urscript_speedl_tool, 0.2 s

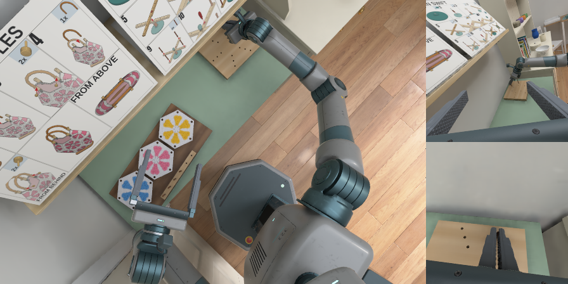R 40 1137 554, -44 77 46, 73 0 69, 5. L -109 723 -17, 18 29 94, 92 27 -27, 128. Camera 1201, -1 100 5, 100 1 0

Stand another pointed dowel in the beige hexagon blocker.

speedl(in_tool([-0.017, 0.000, 0.020, 0.00, 0.00, 0.00]), a=5) # right
rq_move(255) # right
speedl(in_tool([0.000, 0.000, 0.000, 0.00, 0.00, 0.00]), a=5) # left
rq_move(0) # left
